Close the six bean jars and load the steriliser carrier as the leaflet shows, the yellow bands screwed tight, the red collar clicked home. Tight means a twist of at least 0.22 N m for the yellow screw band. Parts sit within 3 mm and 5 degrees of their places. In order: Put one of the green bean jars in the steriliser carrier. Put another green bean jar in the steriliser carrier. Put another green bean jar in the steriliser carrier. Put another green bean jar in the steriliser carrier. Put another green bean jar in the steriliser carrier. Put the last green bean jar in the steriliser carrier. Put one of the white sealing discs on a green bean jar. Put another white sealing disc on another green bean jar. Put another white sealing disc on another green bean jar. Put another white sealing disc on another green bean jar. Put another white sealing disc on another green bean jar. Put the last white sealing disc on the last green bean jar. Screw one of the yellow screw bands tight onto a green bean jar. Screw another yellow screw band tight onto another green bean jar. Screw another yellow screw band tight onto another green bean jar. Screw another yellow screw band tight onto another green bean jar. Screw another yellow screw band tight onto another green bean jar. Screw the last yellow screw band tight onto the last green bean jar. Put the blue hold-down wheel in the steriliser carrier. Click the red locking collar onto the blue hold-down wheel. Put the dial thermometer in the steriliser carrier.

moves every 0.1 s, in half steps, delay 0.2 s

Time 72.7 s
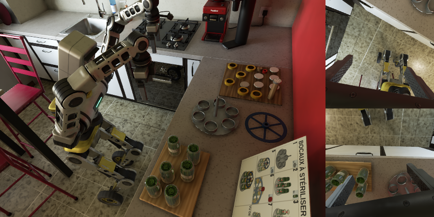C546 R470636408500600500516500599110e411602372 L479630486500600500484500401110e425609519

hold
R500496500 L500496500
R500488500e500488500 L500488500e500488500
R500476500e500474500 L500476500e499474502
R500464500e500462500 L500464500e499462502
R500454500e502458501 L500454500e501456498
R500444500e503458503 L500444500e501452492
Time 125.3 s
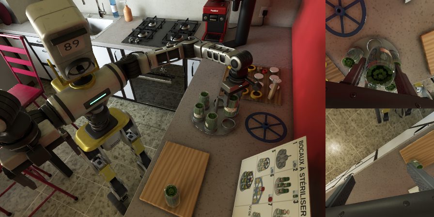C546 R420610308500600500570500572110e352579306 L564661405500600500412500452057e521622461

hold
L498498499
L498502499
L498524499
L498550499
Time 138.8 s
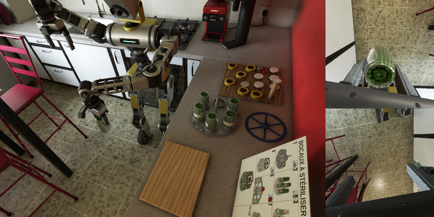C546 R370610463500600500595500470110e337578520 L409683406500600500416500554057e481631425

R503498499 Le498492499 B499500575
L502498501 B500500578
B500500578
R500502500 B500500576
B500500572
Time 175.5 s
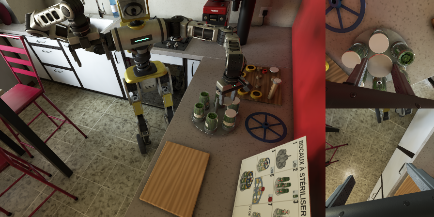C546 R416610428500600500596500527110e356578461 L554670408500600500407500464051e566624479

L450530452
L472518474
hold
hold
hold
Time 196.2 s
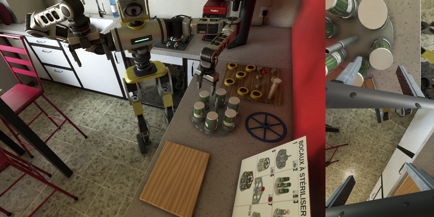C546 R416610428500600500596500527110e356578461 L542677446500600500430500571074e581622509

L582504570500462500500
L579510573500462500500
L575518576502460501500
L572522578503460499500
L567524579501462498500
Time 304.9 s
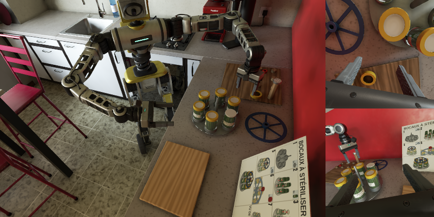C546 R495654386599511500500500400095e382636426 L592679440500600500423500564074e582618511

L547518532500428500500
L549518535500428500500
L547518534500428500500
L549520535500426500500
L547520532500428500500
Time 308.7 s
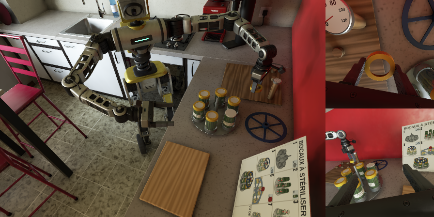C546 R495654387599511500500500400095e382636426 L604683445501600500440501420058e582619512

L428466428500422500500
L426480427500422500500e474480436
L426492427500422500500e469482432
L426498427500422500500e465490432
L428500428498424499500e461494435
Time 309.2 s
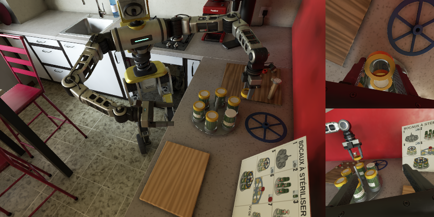C546 R495654386599511500500500400095e382636426 L583675424500600500514500401058e576614495

L437500438498434499500
L450498452500448500500
L473500472499470502500
L491500490
hold
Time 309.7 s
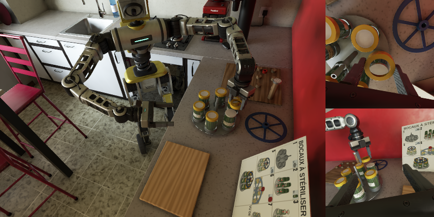C546 R495654386599511500500500400095e382636426 L568675410500600501561500421058e567614481

hold
L486512488
L472524478
L473530481501500498500
L486528488
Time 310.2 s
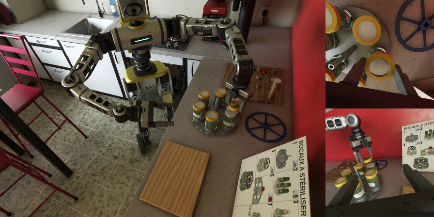C546 R495654387599511500500500400095e382636426 L566676408500600500562500422058e565615479

L495526496
L498524499
L500516500
hold
hold
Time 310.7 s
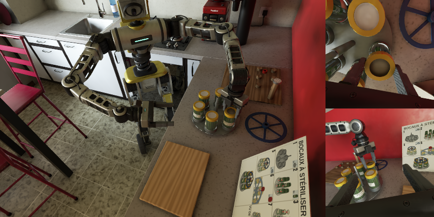C546 R495654387599511500500500400095e382636426 L563683406500600500562500422058e564618477

hold
L500508500500544500500
L500510500500590500500e500500500
L500510500500608500500
L501512498500610500500
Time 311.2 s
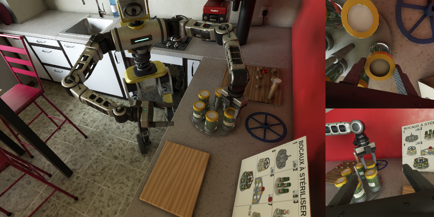C546 R495654387599511500500500400095e382636426 L563683406500600500536500407058e564618477

L500512500500612500500
L502512501500612500500
L502512501500612500500e502502501
L500512500500610500500
L501512498500610500500
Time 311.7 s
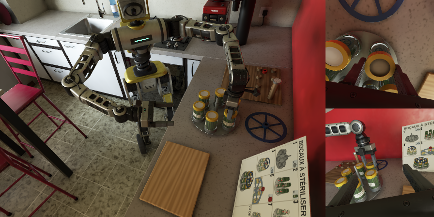C546 R495654387599511500500500400095e382636426 L563683406500600500440500420058e564619477

L501512498500612500500
L500512500500612500500
L500512500500612500500e502506501
L500512500500612500500e501504498
L500512500500612500500e500502496
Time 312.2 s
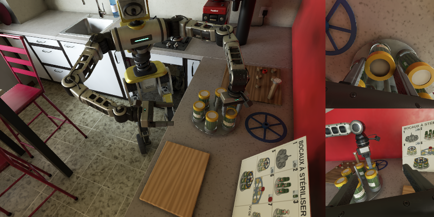C546 R495654387599511500500500400095e382636426 L564683406500600499401500517058e565620477

L500512500500610500500
L498512499500610500500
L498512499500612500500
L498512499500612500500
L498512499500612500500e499502497
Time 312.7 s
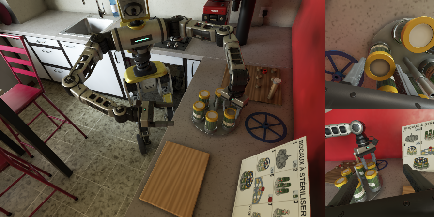C546 R495654387599511500500500400095e382636426 L564683406500600500461500592058e565621477

L498512499500612500500
L498512499500612500500
L500512500500610500500
L499512502500610500500e502504501
L499512502500612500500e502502501
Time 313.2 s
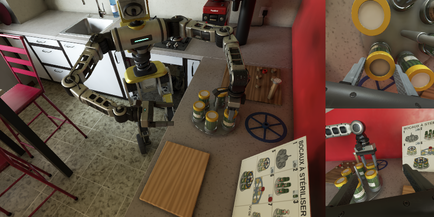C546 R495654387599511500500500400095e382636426 L564683405500600500548500588058e565622477

L499512502500612500500e501502498
L499512502500604500500
L499512502500566500500
L499512502500526500500
hold
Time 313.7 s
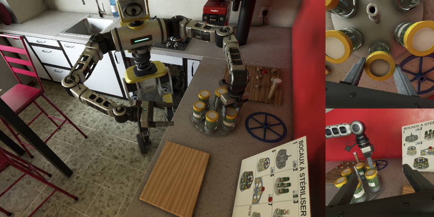C546 R495654387599511500500500400095e382636426 L563684405500600499598500519058e565622477

hold
L499484502
L497454503502494501500
L490420504500456500500
L480404511500416500500
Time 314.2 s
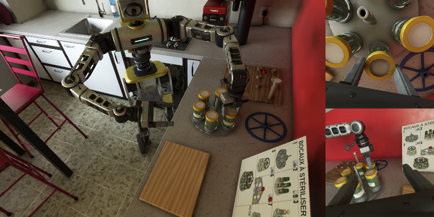C546 R496654386599511500500500400095e382636426 L563680405500600500598500519058e565621478

L475402514500396500500e501448513
L472404515500392500500
L467406517500390500500
L464412520500390500500
L461434521500390500500e497464512
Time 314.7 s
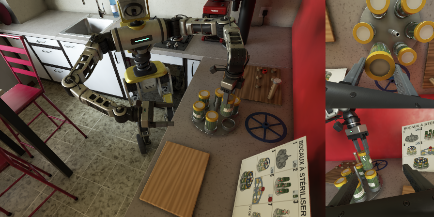C546 R495654386599511500500500400095e382636426 L557655409500600500547500588058e565609480

L461458521499390502500e501472513
L477480514499390502500e501484507
R505500504 L493492506500390500500e499488504
R527504519500496500500 L500498500502390501500e497490503
R552510536500492500500 L498498499500392500500
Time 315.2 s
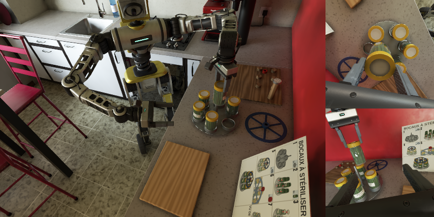C546 R496654387599511500500500400095e382636426 L550645413500600500451500587058e565603483

R572514551499488502500 L500500500500392500500
R583514557499486502500 L500498500500392500500e497492501
R588514561500486500500 L500498500500390500500
R588516561500486500500 L500498500500390500500
R586512554500488500500 L499498502500392500500e499490504
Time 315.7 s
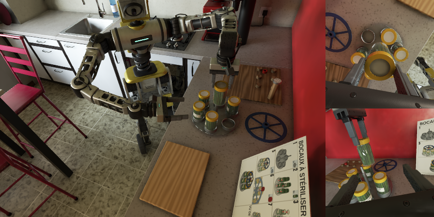C546 R514657400599511510510500401095e396639424 L550645413500600500400500506058e565601483

R585510547500490500500 L499498502500392500500
R582506537 L500498500500392500500e497488503
R578504527501498498500 L500498500500390500500
R577502518 L500496500498390499500
R576500515500500500500 L500498500498390499500e497488503
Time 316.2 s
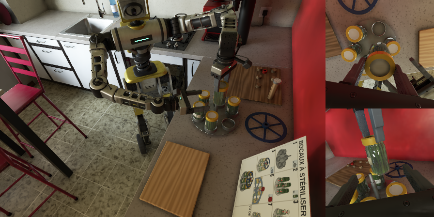C546 R539660411598510518518500402095e416642426 L550645413500600500450500413058e564599483

R570498513 L500498500500392500500
R558498510 L499496502500398500500
R535500505 L499498502500436500500
L500498500500476500500
hold
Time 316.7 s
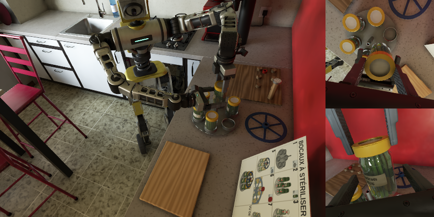C546 R553660414598511518518500402095e434642432 L550645413500600500524500403058e563597484

R498498499
L499498502500500500500
R500500500500500500460
R500500500500500500460
R500500500500500500464
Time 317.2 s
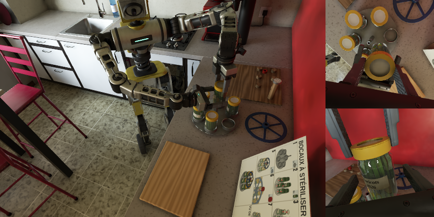C546 R553660414598511518518500402080e434642432 L550646413500600500526500403058e563597484

hold
L500498500500506500500
L500498500500546500500e499498502
L500498500500588500500
L500498500500608500500
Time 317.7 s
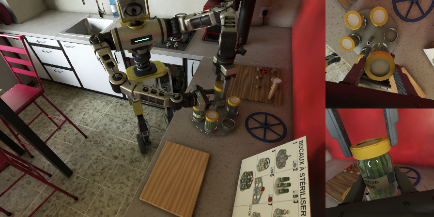C546 R553660414598511518518500402057e434642432 L550646413500600500513500401058e563597484

L500498500500612500500e503508499
L500498500500614500500
L500498500500614500500
L498498499500614500500e502506501
L498498499500614500500
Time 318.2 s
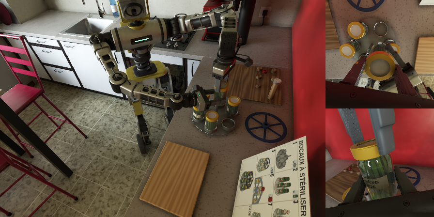C546 R553660414598511518518500402057e434642432 L550646413500600500423500437058e564600483

L498498499500614500500
L498498499499614502500e503508499
L500498500499614502500
L498498499499614502500
L498498499500614500500e502508501
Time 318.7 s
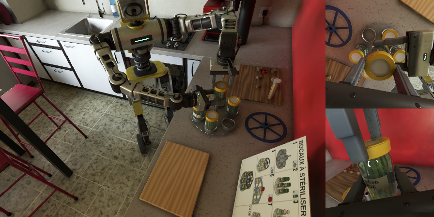C546 R553660414598511518518500402057e434642432 L550646413500600500410500544058e565602483

L498498499500614500500
L497498501499614502500e502502501
L497498501499612502500
L498498499499614502500
L498498499500614500500e501506498
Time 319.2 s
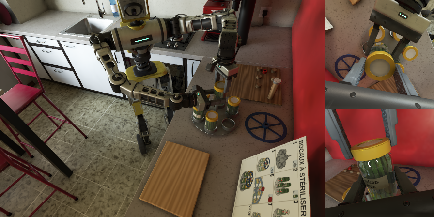C546 R553660414598510518518500402057e434642432 L550646413501600500482500598058e565603483

L498498499500614500500
L497498501500614500500
L497498501500614500500e500504500
L497498501500606500500
L498498499499568502500
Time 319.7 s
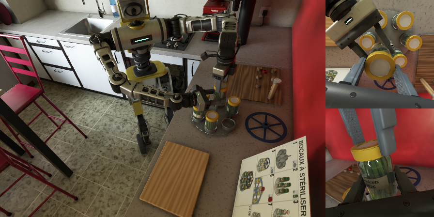C546 R553660414598510518518500402057e434642432 L550646413501600500576499565058e566606482

hold
hold
hold
R499500504500494500538
hold
hold
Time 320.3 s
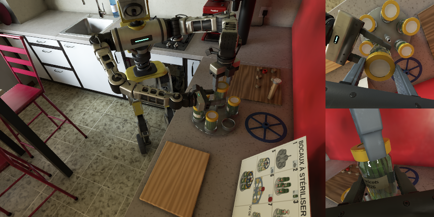C546 R553660414598510515515500401059e433642432 L550646413500600500591500542058e566606482

hold
R481498499e483490489 L502498501500480500500
R449498492 L502498501501442498500
R416498484 L514496493501414498500e494490498
R399500479 L539496477500406500500e487492488
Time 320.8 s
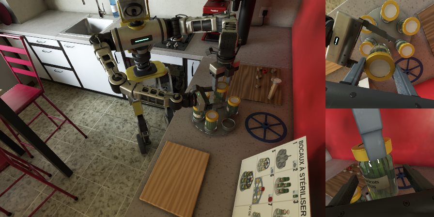C546 R551660414598511518518500402095e428641430 L550646413500600500587500549058e566606482

R395496473500502500500 L559496466500406500500e480496481
R396494463500504500500 L564500463500406500500e473500470
R419492465500504500500 L550498473500426500500e477500476
R460494482 L524498488501464498500
R492498499500500500500
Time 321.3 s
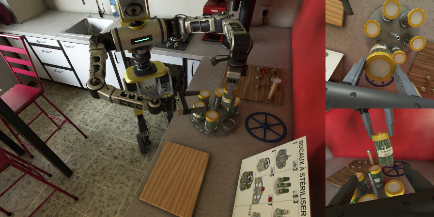C546 R524659406598511515515500401095e403640424 L562646406500600500521500598058e561605477

R502500501 L499498502498500499500
hold
L500496500500500500500
L500498500
hold
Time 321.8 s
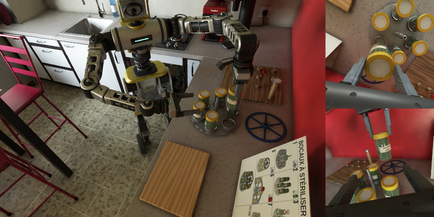C546 R522658405598511514515500401095e402640424 L563646406500600500512500599058e561605476

hold
hold
R461494474500506500500 L499528502
R422488447500512500500 L499562502
R402484433500516500500 L499590502
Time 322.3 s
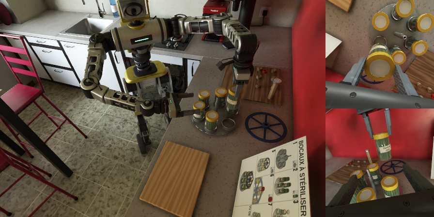C546 R519658403599511513513500401095e400640424 L563648406500600500512500599058e561606477

R408484439500514500500 L498598499
R420484446500512500500 L500598500e509536504
R435486457500510500500 L500590500
R463492474 L499570502
R487498490 L499550502
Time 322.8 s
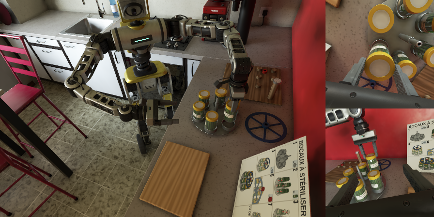C546 R497654388599511501501500400095e383637426 L563674405500600500512500599058e565617478

L502538501
L502534501
L500520500
hold
hold
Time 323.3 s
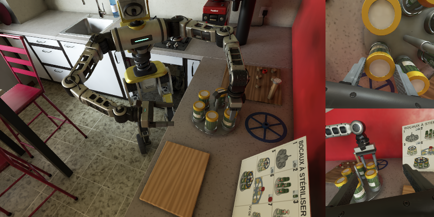C546 R495654387599511500500500400095e382637426 L563684406500600500512500599058e565622477

hold
L500502500500500500516
hold
hold
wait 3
L499496502
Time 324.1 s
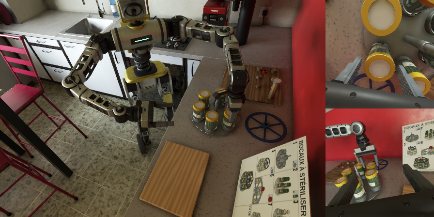C546 R495654387599511500500500400095e382637426 L563685406500600500512500599074e565622478

L501474503
L509450506501498498476
L528452522500496496500
L549468544499494491500e532476543
L569484560499492487500
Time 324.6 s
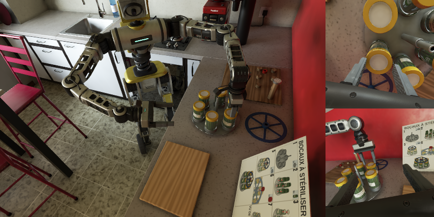C546 R495654386599511500500500400095e382637426 L567676409503600500510500599050e567619480

L573492564500492485500
L567496557501492487500
L553498545499494491500
L529498525
L510500508
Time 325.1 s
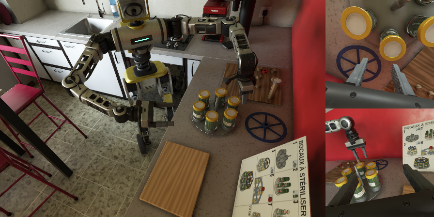C546 R495654387599511500500500400095e382637426 L583674422513599499504500600050e576617495

L500500500501500498500
hold
hold
B500500499
B500500489
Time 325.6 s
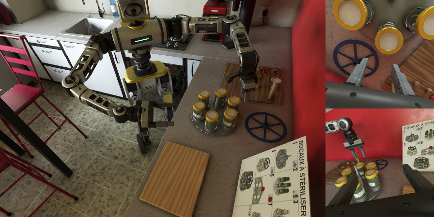C546 R495654387599511500500500400095e382637426 L584674424514599499504500600050e576617496

B500500471
R498500499500502500500 L497500497 B500500456
R496500499 B500500453
B500500463
B500500482
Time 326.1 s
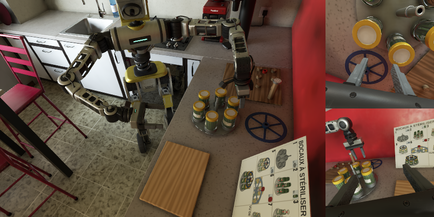C546 R478654382599511487487500401095e371637435 L570674408514599498516500599050e572617482

R504500501 L506500502
hold
hold
hold
L529504497499506497500
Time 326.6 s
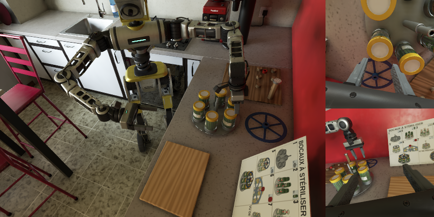C546 R476654382598511486485500401095e368637437 L569674406514599497518500598050e571617479

L561512494498514495500
L581530492498518495500
L586542489498520495500
L588552490497520492500
L588554490497520492500
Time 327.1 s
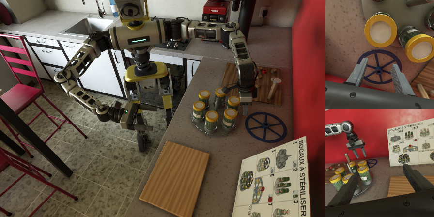C546 R476654382598511485485500401095e368637437 L584680404517598494529501596050e572620479

L586556489497520492500
L584554489497520492500
L573546490497518492500
L557536493499514493500
L530520495
